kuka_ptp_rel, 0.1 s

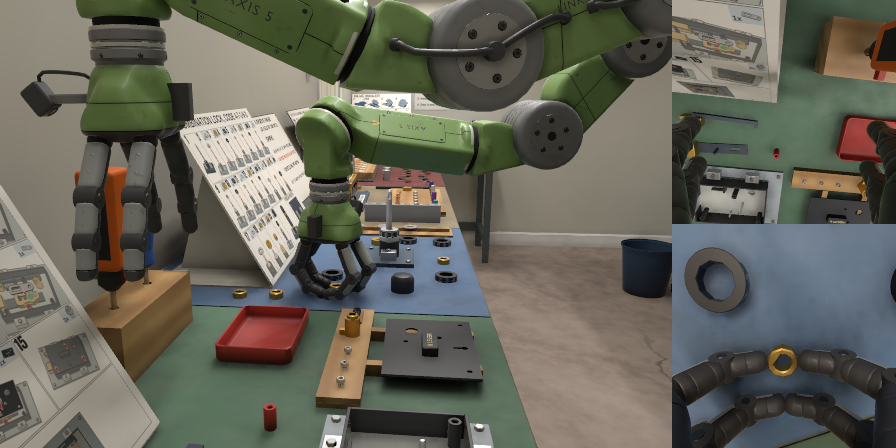R joints -39 -1 31 68 138 122 -9, 409 66 -3, 0 0 -100, -99 -10 0, 20, tips 19 -18 130, 18 17 130, -18 7 131, -18 -7 130. L joints 42 -36 92 59 116 153 -164, 344 436 178, 0 0 -100, 54 -84 0, 126, tips 18 74 147, 18 -74 147, -18 -74 147, -18 74 147. Torso joints 799. Base. Camera -80 744 306, 56 -80 -23, -82 -58 -1

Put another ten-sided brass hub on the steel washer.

R: PTP_REL {A1 0.03, A2 -0.18, A3 0.37, A4 0.16, A5 -0.32, A6 0.54, A7 -0.35}
R: GRIP(2.5)
